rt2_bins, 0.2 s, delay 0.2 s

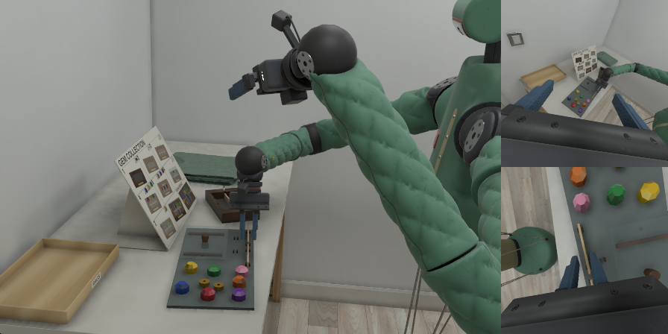R 643 3 70, -4 31 -95, 99 12 0, 21. L 572 467 568, 50 -76 -41, -83 -56 2, 110. Base. Camera 478 1511 758, 10 -95 -30, -99 -12 3

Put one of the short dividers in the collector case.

0 128 128 128 128 128 128 206 128 128 128 128 128 128 0 128 128 128
